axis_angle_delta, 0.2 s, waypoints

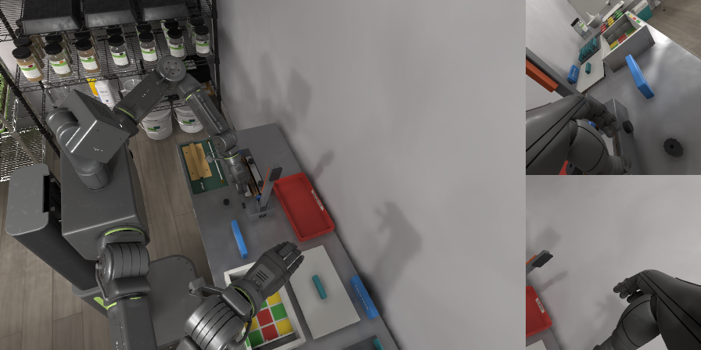R 380 -372 1343, 44 24 -87, 76 41 50, 81, tips 13 -10 103, 18 89 104, 3 90 105, -11 90 102, -24 88 86. L 452 90 945, 0 1 -100, -28 96 1, 31, tips 12 -18 104, 20 -61 105, 6 -61 105, -8 -34 55, -18 -33 50. Base. Camera 232 -575 1978, 26 54 -80, 93 -35 7

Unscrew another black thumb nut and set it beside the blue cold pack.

right position: 0.0 0.2 0.1; rotation: 0.02 0.96 -0.29 0.6
left position: 8.0 0.2 2.6; rotation: 0.01 0.01 -1.00 38.1; gripper: 3.0; thumb: 0.0 0.0 0.0; index: 0.0 0.0 0.0; middle: 0.0 0.0 0.0; ring: 0.0 0.0 0.0; little: 0.0 0.0 -0.1
base: 0.0 0.0 0.0
